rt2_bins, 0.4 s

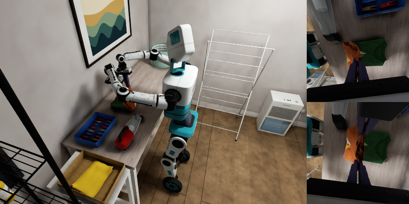R 518 -53 206, -19 3 -98, 98 1 -19, 5. L 518 59 205, -18 -21 -96, 98 1 -19, 6. Base. Camera -180 1152 1111, 28 -73 -62, -94 -35 0

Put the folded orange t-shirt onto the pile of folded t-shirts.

0 144 128 118 128 130 128 255 144 128 119 127 130 128 245 128 128 128
